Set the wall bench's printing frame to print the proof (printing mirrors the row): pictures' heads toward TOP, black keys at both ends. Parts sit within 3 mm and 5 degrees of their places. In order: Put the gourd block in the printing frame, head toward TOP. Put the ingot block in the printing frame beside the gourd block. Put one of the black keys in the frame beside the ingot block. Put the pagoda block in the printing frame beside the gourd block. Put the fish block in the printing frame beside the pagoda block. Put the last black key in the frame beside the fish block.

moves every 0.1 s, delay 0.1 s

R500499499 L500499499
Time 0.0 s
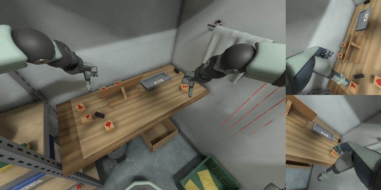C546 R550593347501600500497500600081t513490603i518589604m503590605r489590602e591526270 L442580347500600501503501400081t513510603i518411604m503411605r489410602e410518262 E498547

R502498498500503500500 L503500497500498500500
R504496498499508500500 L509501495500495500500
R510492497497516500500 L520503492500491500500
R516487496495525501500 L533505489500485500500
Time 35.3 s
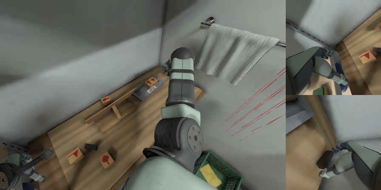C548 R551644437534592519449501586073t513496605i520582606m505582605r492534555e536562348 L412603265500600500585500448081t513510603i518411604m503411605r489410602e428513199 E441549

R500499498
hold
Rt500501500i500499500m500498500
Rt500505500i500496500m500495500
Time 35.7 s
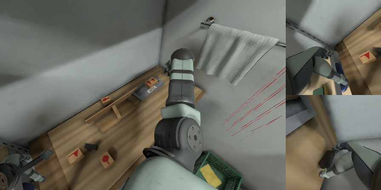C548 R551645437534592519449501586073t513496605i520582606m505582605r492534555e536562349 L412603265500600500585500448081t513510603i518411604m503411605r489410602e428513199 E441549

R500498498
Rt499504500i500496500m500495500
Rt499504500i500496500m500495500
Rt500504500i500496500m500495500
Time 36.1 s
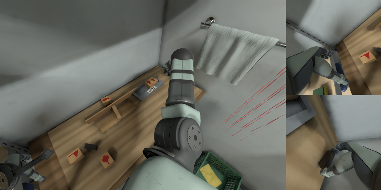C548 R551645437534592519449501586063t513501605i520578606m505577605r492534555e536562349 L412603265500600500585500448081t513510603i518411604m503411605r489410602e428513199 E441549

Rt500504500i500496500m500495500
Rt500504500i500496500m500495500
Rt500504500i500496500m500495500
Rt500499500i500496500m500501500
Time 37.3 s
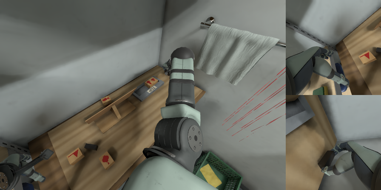C548 R550641437534592520449501586051t513507605i520570605m505570605r492534551e536559348 L412603265500600500585500448081t513510603i518411604m503411605r489410602e428513199 E441549

R484459485500496500500e492460489
R472472473500493500500i499487499r500500498
R461491463500489500500
R457502461500488499500
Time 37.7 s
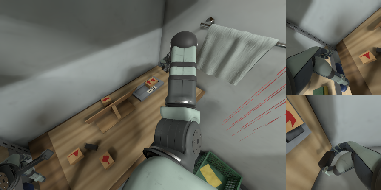C548 R541631429532592522441500581050t513507605i520570605m505570605r492534550e532546344 L412604265500600500585500448081t513510603i518411604m503411605r489410602e428513199 E441549

R460504465499489499500r500501498
R470504473499492500500
R482502482500495501500
R492500491
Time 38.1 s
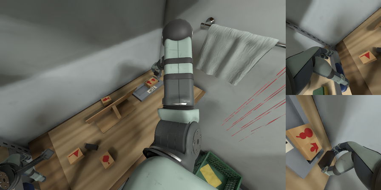C548 R525632416529592527430501571050t513507605i520570605m505570605r492535548e523536340 L413604266500600500585500448081t513510603i518411604m503411605r489410602e428513199 E441549

Rr500501499
hold
hold
R501504499499499500500
R502509499498499501500
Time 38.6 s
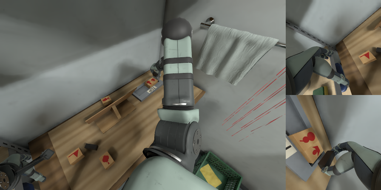C548 R524632415528592527430501571050t513507605i520570605m505570605r492536547e523536340 L412604265500600500585500448081t513510603i518411604m503411605r489410602e428513199 E441549

R502510499
R501509499
R500509498
R499508497
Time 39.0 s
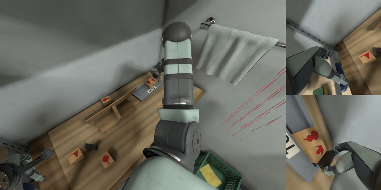C548 R524637415527593525429501571050t513507605i520570605m505570605r492536547e524539341 L412604265500600500585500448081t513510603i518411604m503411605r489410602e428513199 E441549

R499506498
R500505498
R501505498
R501505499
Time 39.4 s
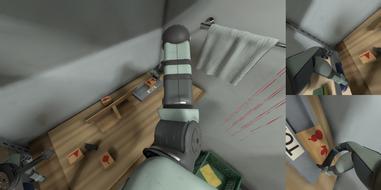C548 R524641415527593525429501571050t512507605i520570605m505570605r492536547e524541343 L412604265500600500585500448081t513510603i518411604m503411605r489410602e428513199 E441549

R500506499
R500506498
hold
hold
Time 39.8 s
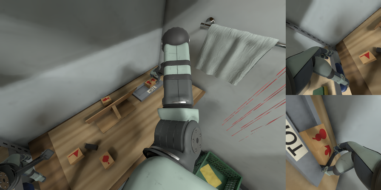C548 R524643415527593525429501571051t512507604i520570605m505570605r492536547e524543344 L412604265500600500585500448081t513510603i518411604m503411605r489410602e428513199 E441549

R501500499t501521498i500490499m500489498
Rt500507500i500497500m500496500
Rt500499500i500501500m500501500
hold
Ri500501500m500501500
Rt500499500i500501500m500501500
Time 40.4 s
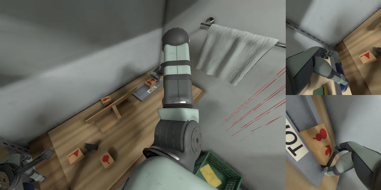C548 R524644415527593525429501571054t512505604i520572605m505572605r492536547e525543344 L412604266500600500585500448081t513510603i518411604m503411605r489410602e428513199 E441549

Rt500497500i500503500m500503500
Rt500494500i500507500m500507500r500499502
Rt500492500i500512500m500509500r500498505
Rt500494500i500512499r500498505
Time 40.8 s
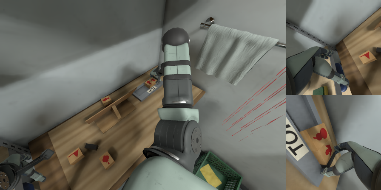C548 R524644415527593525429501571067t512499605i520579606m505578606r492535549e525543344 L412604265500600500585500448081t513510603i518411604m503411605r489410602e428513199 E441549

Ri500505500r500499505
Ri500498500r500500504
R500497498t500501500r500500503
R500490498r500500502
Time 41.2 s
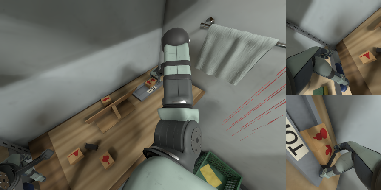C548 R524644415527593525429501571074t512496605i520583605m505581605r492534554e525543344 L412604265500600500585500448081t513510603i518411604m503411605r489410602e428513199 E441549

R501481498
R504469496499505502500
R509462492497513504500
R517473487495524507500
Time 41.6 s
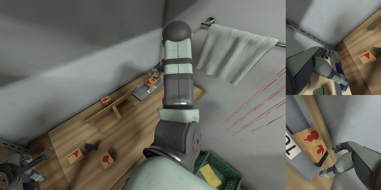C548 R526632413526594521436501577072t512497605i520582605m505582605r492534555e524534338 L412604265500600500585500448081t513510603i518411604m503411605r489410602e428513199 E441549

R524490482493533510500
R527498481494537513500e499491492
R527500481496538514500e493493494
R528500480498538514500e493494495
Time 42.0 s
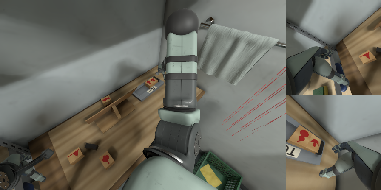C548 R535629406517599503477501597072t512497605i520582605m505582605r492534555e524529335 L412603266500600500585500448081t513510603i518411604m503411605r489410602e428513199 E441549

R527500478500538514500e492495497
R527500478502538514500e495496496
R527500478504537513500e493498498
R527500477506538513500e494498498
